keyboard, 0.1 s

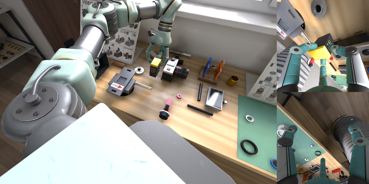R 518 373 -116, -1 100 0, -100 -1 7, 142, tips 0 -82 147, 71 41 147, -71 41 147. L 92 439 513, -15 94 -31, 42 34 84, 35, tips 0 23 144, 23 -12 145, -23 -12 145. Base. Head 44 54. Camera 561, 0 81 59, 100 0 0

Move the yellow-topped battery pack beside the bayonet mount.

L> f9 w5 x15 thumb 0 1 1 index -1 0 -1 middle 0 0 -1
